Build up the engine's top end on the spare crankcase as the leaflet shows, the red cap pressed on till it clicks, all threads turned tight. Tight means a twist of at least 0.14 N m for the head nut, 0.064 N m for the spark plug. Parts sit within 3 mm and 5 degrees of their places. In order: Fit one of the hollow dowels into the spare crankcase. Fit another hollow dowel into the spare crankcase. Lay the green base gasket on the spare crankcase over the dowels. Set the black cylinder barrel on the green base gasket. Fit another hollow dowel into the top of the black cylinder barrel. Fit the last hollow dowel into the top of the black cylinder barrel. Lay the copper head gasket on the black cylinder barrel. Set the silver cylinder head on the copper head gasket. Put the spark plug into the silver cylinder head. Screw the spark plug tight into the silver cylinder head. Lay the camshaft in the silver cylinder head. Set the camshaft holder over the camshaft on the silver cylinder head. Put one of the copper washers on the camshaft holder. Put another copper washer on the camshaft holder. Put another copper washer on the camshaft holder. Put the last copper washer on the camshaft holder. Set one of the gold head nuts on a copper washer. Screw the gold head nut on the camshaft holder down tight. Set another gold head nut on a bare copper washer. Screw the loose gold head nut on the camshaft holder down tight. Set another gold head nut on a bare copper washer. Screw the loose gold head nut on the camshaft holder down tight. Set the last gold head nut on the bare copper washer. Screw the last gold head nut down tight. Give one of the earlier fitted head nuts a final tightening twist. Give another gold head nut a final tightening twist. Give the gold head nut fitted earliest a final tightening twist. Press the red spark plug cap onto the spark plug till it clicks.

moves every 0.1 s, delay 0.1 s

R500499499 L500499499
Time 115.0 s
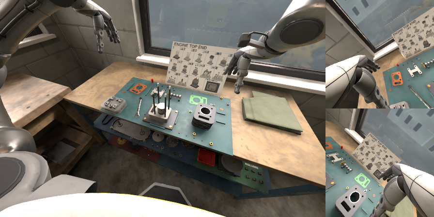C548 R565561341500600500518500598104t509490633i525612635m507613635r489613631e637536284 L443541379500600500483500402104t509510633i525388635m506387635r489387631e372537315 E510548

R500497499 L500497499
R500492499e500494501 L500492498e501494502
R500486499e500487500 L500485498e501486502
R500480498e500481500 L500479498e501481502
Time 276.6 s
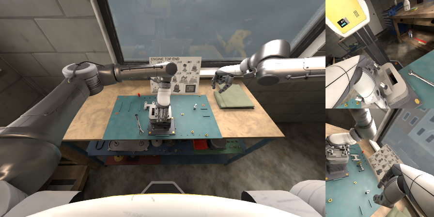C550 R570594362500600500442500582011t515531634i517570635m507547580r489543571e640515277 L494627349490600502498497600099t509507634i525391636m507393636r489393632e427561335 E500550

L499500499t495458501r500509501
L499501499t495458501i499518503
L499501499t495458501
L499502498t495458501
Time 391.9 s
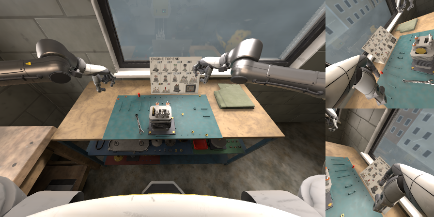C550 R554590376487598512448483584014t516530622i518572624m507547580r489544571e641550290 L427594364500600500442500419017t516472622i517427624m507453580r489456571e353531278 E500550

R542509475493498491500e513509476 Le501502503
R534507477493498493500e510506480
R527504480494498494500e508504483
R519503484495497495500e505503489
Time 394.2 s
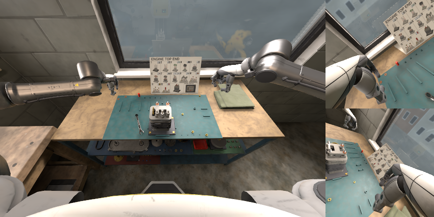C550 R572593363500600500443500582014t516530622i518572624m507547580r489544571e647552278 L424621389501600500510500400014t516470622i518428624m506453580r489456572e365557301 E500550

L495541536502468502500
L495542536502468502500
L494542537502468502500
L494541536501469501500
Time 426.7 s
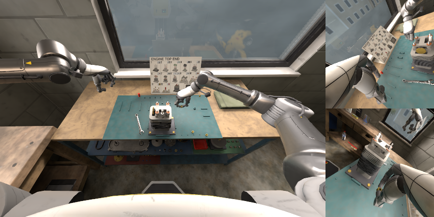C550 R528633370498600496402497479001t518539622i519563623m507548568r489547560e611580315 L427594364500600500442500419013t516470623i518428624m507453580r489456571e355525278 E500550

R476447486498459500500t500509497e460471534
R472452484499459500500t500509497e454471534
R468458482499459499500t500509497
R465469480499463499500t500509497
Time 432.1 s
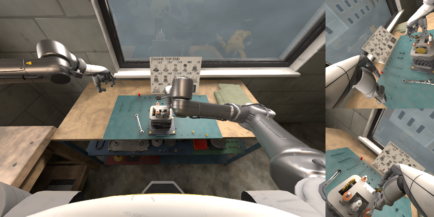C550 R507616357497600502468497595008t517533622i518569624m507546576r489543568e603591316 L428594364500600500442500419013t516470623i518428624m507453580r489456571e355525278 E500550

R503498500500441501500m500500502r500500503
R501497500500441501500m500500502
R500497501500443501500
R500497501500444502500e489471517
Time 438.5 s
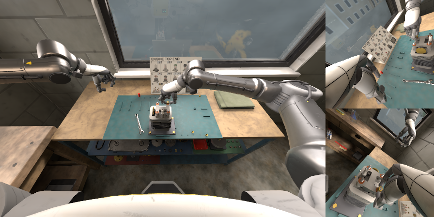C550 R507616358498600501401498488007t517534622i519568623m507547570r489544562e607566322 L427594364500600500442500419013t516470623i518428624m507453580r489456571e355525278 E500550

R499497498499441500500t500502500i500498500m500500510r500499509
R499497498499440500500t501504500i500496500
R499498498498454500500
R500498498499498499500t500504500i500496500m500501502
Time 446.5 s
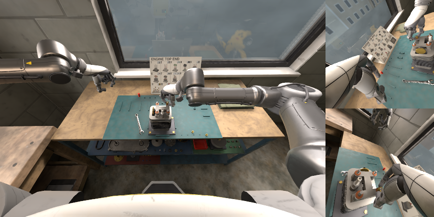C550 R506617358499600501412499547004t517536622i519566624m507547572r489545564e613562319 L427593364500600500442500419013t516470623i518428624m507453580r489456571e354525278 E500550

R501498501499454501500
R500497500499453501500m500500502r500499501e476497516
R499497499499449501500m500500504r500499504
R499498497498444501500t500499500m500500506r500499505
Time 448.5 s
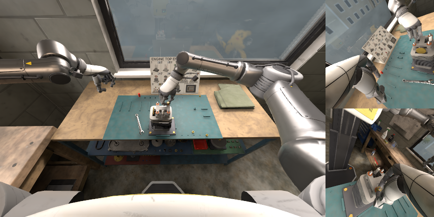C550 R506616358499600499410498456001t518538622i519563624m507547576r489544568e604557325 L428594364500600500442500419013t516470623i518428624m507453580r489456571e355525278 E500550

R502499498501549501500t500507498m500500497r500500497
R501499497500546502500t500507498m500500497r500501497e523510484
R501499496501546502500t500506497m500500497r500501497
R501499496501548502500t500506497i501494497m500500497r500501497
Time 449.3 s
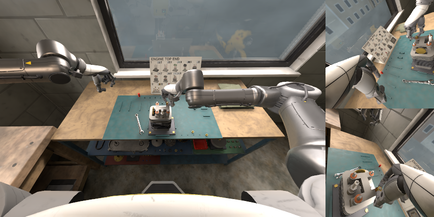C550 R507616358498600502460498592001t518538622i519563624m507548568r489546561e606575320 L427593364500600500442500419013t516470623i518428624m507453580r489456571e355525278 E500550

R499499498501511499500t500502499i500498499m500500501r500500501
R499499499501468499500t500500499i500501500m500499501
R501499499501446500500t500500499m500499501r500499501
R502499499500441501500i500502500e530460491
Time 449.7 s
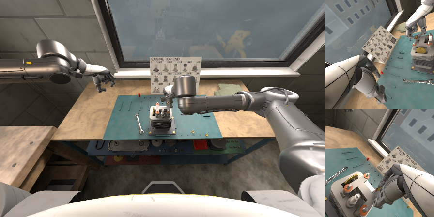C550 R507616357499600502449498586003t517537622i519564624m507547569r489546561e610572319 L427594364500600500442500419013t516470623i518428624m507453580r489456571e355525278 E500550

R502498500500445501500t500499500
R501497501500451502500t499497501i499503500e503449506
R500498501499454502500t499496501i499504500
R500497501499455501500m500500501e482478514
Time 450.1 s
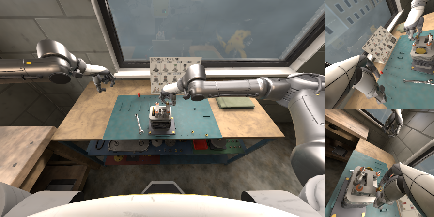C550 R506617358498600501403498525005t517535622i518567624m507547569r489545561e612553320 L427594364500600500442500419013t516470623i518428624m507453580r489456571e355525278 E500550

R500497499499455501500i500501500m500500505r500499504e476505515
R500497498499450501500m500500507r500499506
R499498498499444500500t500502500i500498500m500500510r500499509
R498498498499440500500t501505500i501495500
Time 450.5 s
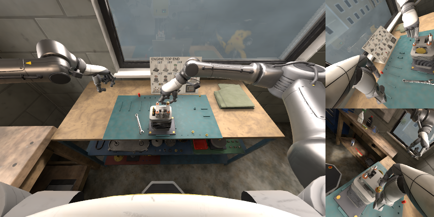C550 R507616358497600500410497457009t517533622i518569624m507547575r489544566e600557328 L427594364500600500442500419013t516470623i518428624m507453580r489456571e355525278 E500550

R498498497499443499500i501494500
R500498497499479499500t500501500i500497499e476500509
R501499498499525499500t500504499i500495498m500500498r500500499
R504499498500552499500t501507498i501494497m500500496r500500497e544493483
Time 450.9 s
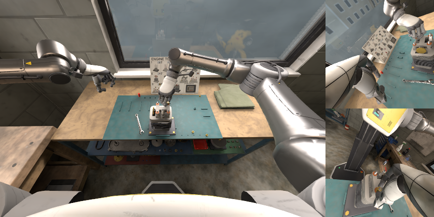C550 R507616357498600498441497420003t517536623i519565624m507547580r489544571e593558330 L428594364500600500442500419013t516470623i518428624m507453580r489456571e356525277 E500550

R505499498500559500500t501509497i502492497e549490478
R503499498500555501500m500500496r500500497e542485479
R502499498500549501500t500507497i501492496m500500497r500500497
R501499498501545501500t501507498m500500497r500500497e525501484
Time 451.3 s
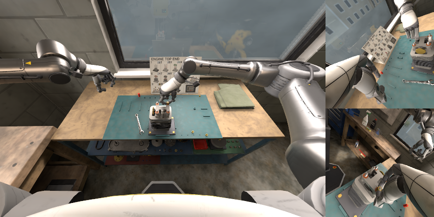C550 R506616358499600499401499487001t518539622i519564624m507547576r489544567e609551323 L427593364500600500442500419013t516470623i518428624m507453580r489456571e355525278 E500550

R501499497501545502500t501507498m500500497r500500497
R501499496501546502500t500507498m500500497r500501497e510536489
R500499496501550501500
R500499497501556501500m500500497r500501497
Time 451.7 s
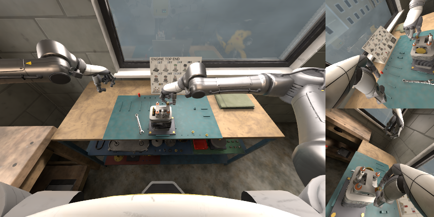C550 R507616358499600500414499552001t518538622i519564623m507547572r489544563e613563318 L427594364500600500442500419013t516470623i518428624m507453580r489456571e355525278 E500550

R499499497502559501500
R499499498502560500500t500507497i501493497m500501498r500501498e456531518
R499498498502530500500t500503499i500496499m500501500r500501500
R498499499501483499500t500501500i500501500m500500502r500500501
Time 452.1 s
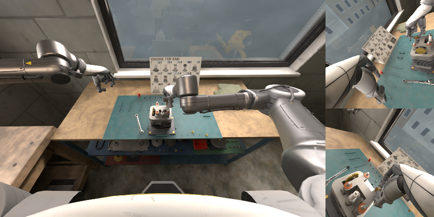C550 R507616358498600502478497598001t518538622i519564623m507547569r489546561e602575323 L427594364500600500442500419013t516470623i518428624m507453580r489456571e355525278 E500550

R500499499500451499500t500499500r500499502
R503499499500442500500i500502500m500499501
R502498500500444501500t500499500e523456494
R501498501500450502500t500498500i500501500e507448503
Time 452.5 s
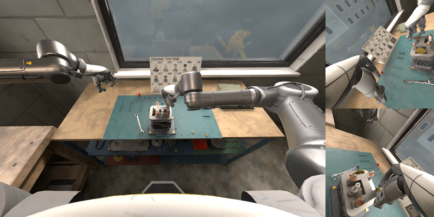C550 R506617357499600502423498564003t517537622i519566624m507547571r489545563e613562319 L427593364500600500442500419013t516470623i518428624m507453580r489456571e355525278 E500550

R500498501499455502500t499496500i499504499
R500498501499458501500t499495500i499503500
R500498500500458501500i500501500e482502512
R500497499499456501500m500500503r500499503e475528514
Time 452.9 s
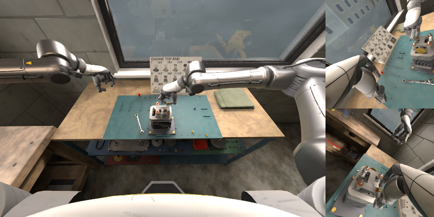C550 R507616358498600501400498503008t517533622i518569623m507547571r489545563e610550322 L427594364500600500442500419013t516470623i518428624m507453580r489456571e355525278 E500550

R501499498498449500500t500500499i500499500m500500506r500499505
R499498497499448500500t500501500i500501500m500500507r500499506
R498498497499467500500m499500505r500500505
R499498498499488500500m499501503r500500503
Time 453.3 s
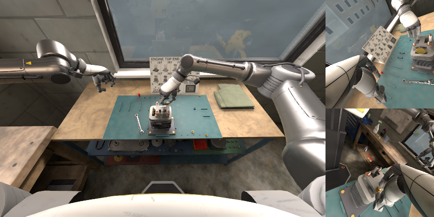C550 R506616358497600499421497439009t517532622i518569623m507546577r489543568e597558329 L427594364500600500442500419013t516470623i518428624m507453580r489456571e355525278 E500550

Rm500501502r500500502
hold
hold
R501499499500498499500m500500501
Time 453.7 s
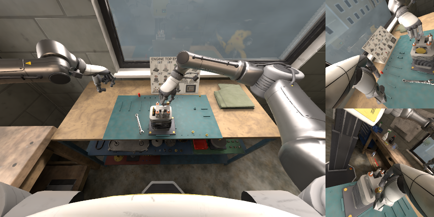C550 R506616358497600498423496436009t517533622i518569624m507547579r489543571e596558329 L427593364500600500442500419013t516470623i518428624m507453580r489456571e355525278 E500550

R500499499500487499500t501504500i500497500
R500499498500476500500t501505500i500495500
R500499498500471500500t501505500e469501511
R500499499500476500500t501504500i501495500
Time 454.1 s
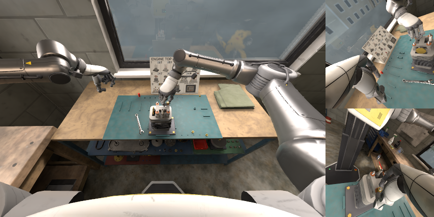C550 R506616358498600498440497420004t517536622i518566624m507547580r489544571e588559332 L427594364500600500442500419013t516470623i518428624m507453580r489456571e355525278 E500550

R501499499500506499500t500503499i500498499m500500499
R502499499500539499500t501505498i501495498m500500497r500500498e534498488
R503499498500556500500t501508497i501494497m500500496r500500497
R504499498501559501500t500507497r500500497e549488478
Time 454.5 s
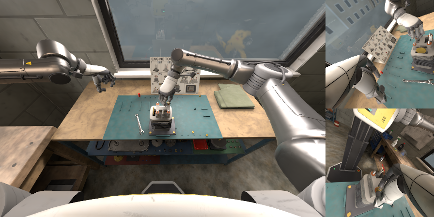C550 R507616358499600498423498436001t518538622i519564623m507547578r489544570e599558328 L428594364500600500442500419013t516470623i518428624m507453580r489456571e355525278 E500550

R503499498501555501500t501507498i501493497m500500497r500500497e541486479
R502499498501549501500t500506498m500500497r500500497
R501499497501546502500t500506498m500500497r500500497e524506484
R501499496501546502500t500506498m500500497r500501497
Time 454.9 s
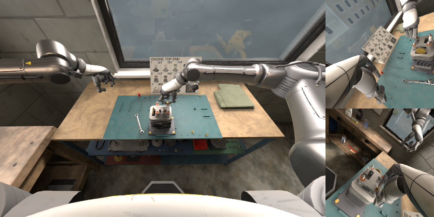C550 R507616358499600500400499508000t518539622i519564623m507547574r489544566e612554321 L427594364500600500442500419013t516470623i518428624m507453580r489456571e355525278 E500550

R501499497501548502500t500507498m500500497r500501497e507538490
R500499497501552501500
R500499497502557501500t500507498m500500497r500501497
R499499497502559501500
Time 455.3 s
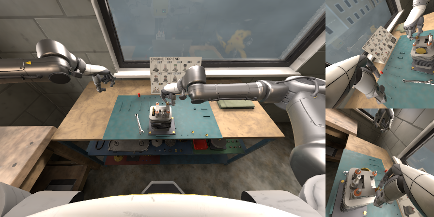C550 R507616358499600500431499572000t518539622i519564623m507547571r489545563e611570319 L427593364500600500442500419013t516470623i518428624m507453580r489456571e355525278 E500550

R499499498502555500500t500506498i501495498
R499499498501516499500t500502499i500498499m500500501r500500501e485507507
R499499499501471499500t500501500i500501500r500499502
R501499500501446500500t500499500
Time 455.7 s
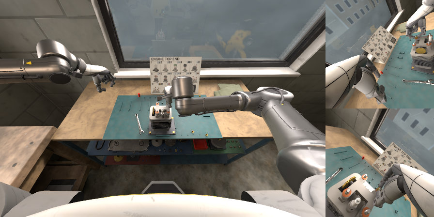C550 R507616357499600502469498595001t518538622i519564623m507547570r489545561e607574321 L428594364500600500442500419013t516470623i518428624m507453580r489456571e356525278 E500550

R502499500500441501500i500501500m500500501e529463490
R502499500500446501500t500499500i500501500e517452498
R501499501500452501500t500497500i500502499
R500498501499456501500t499496500i499504500
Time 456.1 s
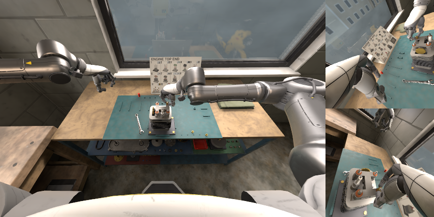C550 R506617358499600501410498543003t517537622i519566624m507547571r489544563e613556320 L427594364500600500442500419013t516470623i518428624m507453580r489456571e355525279 E500550

R500497501499457501500
R500497500499456502500i500501500m500500503r500500503e479510513
R500497498499452501500m500500506r500499505e470529516
R500499497499446501500m500500507r500499506
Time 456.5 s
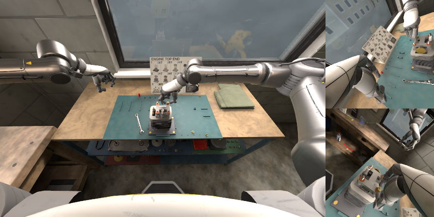C550 R507616358498600500402498480008t517533622i518569623m507547572r489544564e606556325 L427593364500600500442500419013t516470623i518428624m507453580r489456571e355525278 E500550

R499498498499442500500t500503500i500497500m499500507r500499506
R498498498499440500500t501504500i500496500r500500504
R498498498499466499500t501505500
R499499498499512499500t501504500i501496500e506498498
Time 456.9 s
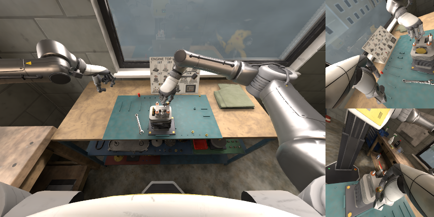C550 R506616358497600498446497416004t517536622i518566623m506547580r489543571e588560332 L427594364500600500442500419013t516470623i518428624m507453580r489456571e355525278 E500550

R503499498500546499500i500498499m500501500
R506499498500558500500t500505498i500495498m500500497r500500497e550491479
R504499498500557501500t501508497i501494497
R502499498501551501500t500507497i501493497m500500496r500500497
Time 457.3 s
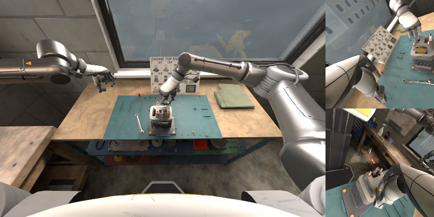C550 R506616358499600498407498464002t518538622i518566623m506547579r489543570e605555325 L428593364500600500442500419013t516470623i518428624m507453580r489456571e355525278 E500550

R500499498501547501500t500506498i501491497m500500497r500500497e527499483
R500499498501546502500t500505499i501492497m500500497r500500497e519518485
R500499497501547502500t500506498m500500497r500500497
R501499497501550501500t500507498m500500497r500501497
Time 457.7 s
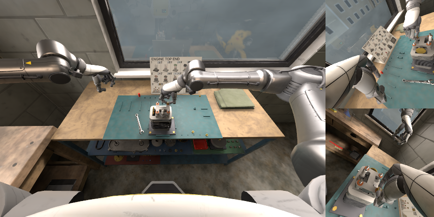C550 R507616358499600500405499532000t518538622i519563623m507547575r489544566e614560319 L427594364500600500442500419013t516470623i518428624m507453580r489456571e355525278 E500550

R501499497502555501500t500507498m500500497r500501497
R500499498502558501500t500507498m500500497r500501497
R500499498502560500500
R500499499502539500500t500504499i500497499
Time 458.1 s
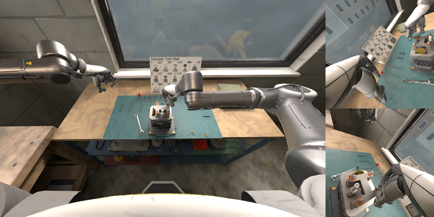C550 R507616358498600502468498595001t518538622i519564623m507547570r489545562e604577321 L427594364500600500442500419013t516470623i518428624m507453580r489456571e355525279 E500550

R500499500501493499500t500501500i500499500m500500501r500500501
R503500500500456499500t500500499i500501500m500500502e531475489
R505500500501442500500
R504499501501443501500t500499500i500502500
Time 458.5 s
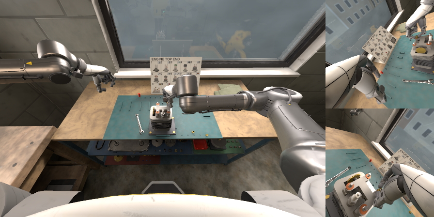C550 R507616358499600502441498581002t517537622i519564623m507547571r489545563e612570319 L428594364500600500442500419013t516470623i518428624m507453580r489456571e355525279 E500550

R501499501500448501500t500499500i500501500e510453502
R500498500499452501500t499496500i499503499
R500497500499455501500r500500501
R500497500500455502500i500501500m500500501e480491514
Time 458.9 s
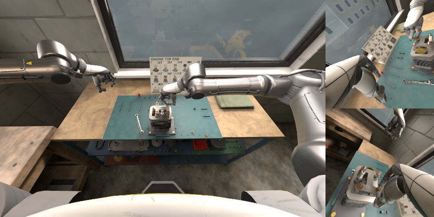C550 R507617358499600501402499519005t517535622i518567623m507547572r489545563e612552321 L427594364500600500442500419013t516470623i518428624m507453580r489456571e355525278 E500550

R499497499499453501500i500500501m500500503r500499503 Le502499503
R499498498499447501500i500500501m500500505r500499505e461517521
R499497498499449501500m500500505r500499506
R499499497498468500500i500501500m500500502
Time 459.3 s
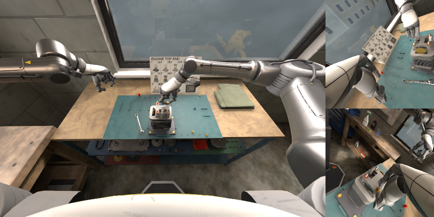C550 R506616358497600499413497450008t517533622i518568624m507547576r489544567e599556328 L427593364500600500442500419013t516470623i518428624m507453580r489456571e355524278 E500550

R499498498m500500502r500500503
Rm500500502
R502498498500500500500
R502499499500496500500t500501500i500498500m500500502
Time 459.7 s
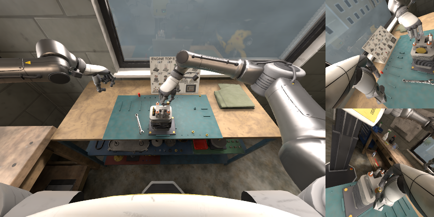C550 R506616357498600497424497436008t517533622i518569624m507547579r489544571e596557329 L427593364500600500442500419013t516470623i518428624m507453580r489456571e355524278 E500550

R501500499500486500500t500504500i500495500
R500499499500475500500
R500499498500470500500t500504500i500495500
R500499498500481500500t499500500i500499499
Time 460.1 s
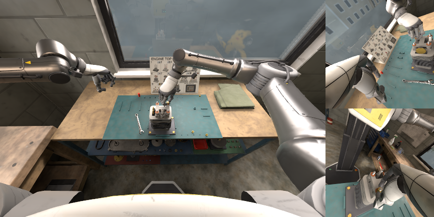C550 R506615357498600497442496419003t517536622i518566624m507546580r489544571e588558332 L427593364500600500442500419013t516470623i518428624m507453580r489456571e355524278 E500550

R501498498500514500500t500502499i501496498m500501499r500500499e510497497
R503498499501544500500t500506498i501494497m500500497r500500497
R505499499501557500500t500507498i501493497m500500496
R504499498501558501500t500507498r500500497e546489478
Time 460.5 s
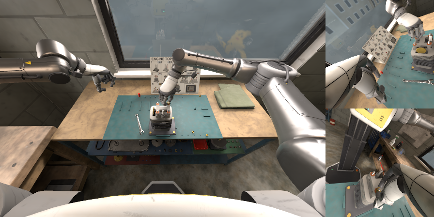C550 R507616358498600498420498440001t518538621i519564623m507547578r489544569e600556327 L428594364500600500442500419013t516470623i518428624m507453580r489456571e356524278 E500550

R502499499501552501500t500505499i501492497m500500497r500500497e538484480
R501499499501547502500t500504499m500500497r500500497
R501500499501545502500t500505499i501493498m500500497r500500497e522508485
R502500499501546502500t500506498m500500497r500501497
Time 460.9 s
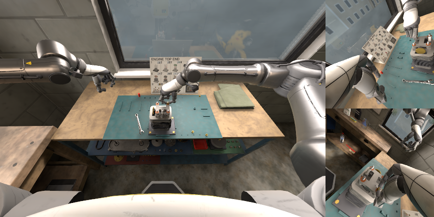C550 R507616358499600500400499509001t518538622i519563623m507547574r489544566e613553321 L427594364500600500442500419013t516470623i518428624m507453580r489456571e355524279 E500550

R502499500501548502500t500506498m500500497r500501497
R502499500501553501500
R502500499501558501500t500506498i501492496m500500497r500501498
R501499498502560501500
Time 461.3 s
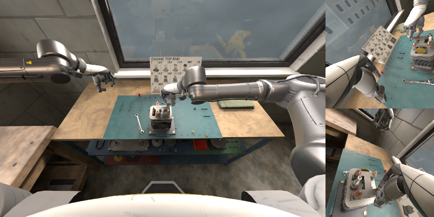C550 R507616358499600501432498573000t518538622i519563623m507547571r489545562e611568319 L427593364500600500442500419013t516470623i518428624m507453580r489456571e355524278 E500550

R500499497502552500500t500505499i501494498m500501499
R499499498501512499500t500502499i500498499m500500501
R499499498501468499500t500501500i500501501r500499501
R501499498501446500500t500500499i500501500e537470485
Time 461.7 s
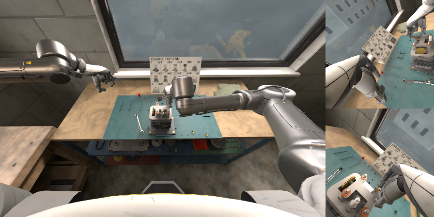C550 R507616358499600502467498594002t517537622i519564624m507547570r489545561e607573321 L427594364500600500442500419013t516470623i518428624m507453580r489456571e356524278 E500550

R502499499500442501500
R502498500500446501500t500499500i500501499
R501498501500452502500t500497500i500502499e502450505
R501498501499456501500i500503499
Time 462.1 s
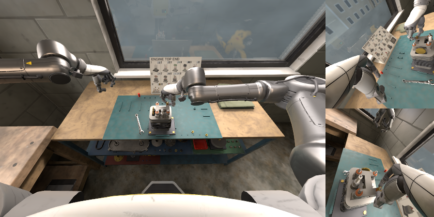C550 R507616357499600502409498542003t517537622i518566624m507547570r489544562e614555319 L427594364500600500442500419013t516470623i518428624m507453580r489456571e355525278 E500550

R500497501499458501500e484481512
R499496499499458501500e480517512
R500498497499453501500t500499500m500500505r500499504e471529516
R500499498499447501500t500499501m500500507r500499506
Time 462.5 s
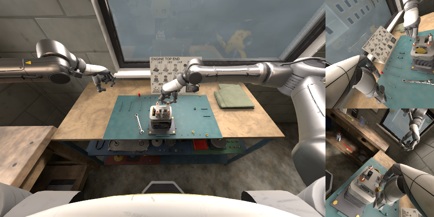C550 R507616358498600501402498481007t517534621i518569623m507547570r489544562e607555324 L427594364500600500442500419013t516470623i518428624m507453580r489456571e355524278 E500550

R499498498498455501500t500499501m500500507r500499506
R498498497498476500500t500499501m500500505r500500505
Rt500499500i500500501
Rm500501502r500500502
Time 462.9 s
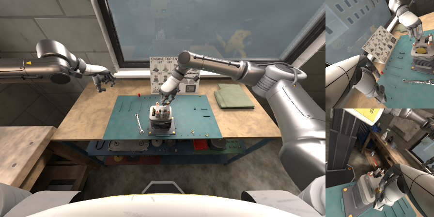C550 R506616357496600498424496436008t517533622i518569623m507546578r489543570e597558328 L427594364500600500442500419013t516470623i518428624m507453580r489456571e356524278 E500550

Rr500500501
hold
hold
R501500500
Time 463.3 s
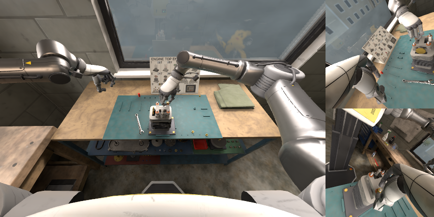C550 R506616357497600498424496436009t517533622i518569624m507547580r489543571e596558329 L427593364500600500442500419013t516470623i518428624m507453580r489456571e355524278 E500550

hold
hold
hold
R501500499501513500500
